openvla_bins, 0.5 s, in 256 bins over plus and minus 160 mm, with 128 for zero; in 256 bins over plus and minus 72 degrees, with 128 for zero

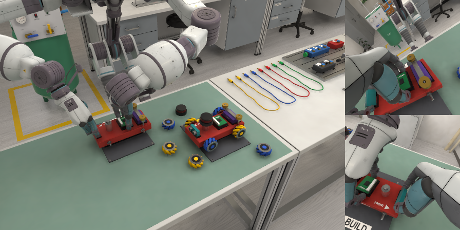R -296 53 1023, 22 59 78, 51 61 -60, 25, tips 25 26 153, 22 87 155, 9 56 79. L -190 20 1077, 2 76 64, 49 56 -67, 57, tips 21 -20 153, 34 -97 154, 9 -96 154. Base. Camera 780, -1 -77 -64

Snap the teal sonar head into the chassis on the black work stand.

131 129 130 115 122 134 22 128 128 128 128 128 128 128 128 128 128 128 128 128 128 128 121 128 128 128 128 128 128 128 128 128 128 128 128
